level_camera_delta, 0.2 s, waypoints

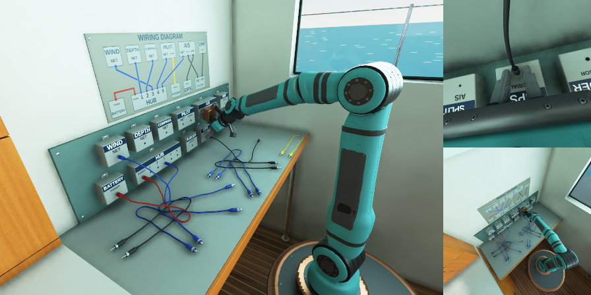R -81 463 1093, -60 72 35, -51 -1 -86, 23. Camera 531, -2 44 90, 100 4 0

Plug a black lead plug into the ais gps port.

R506495497500500501500
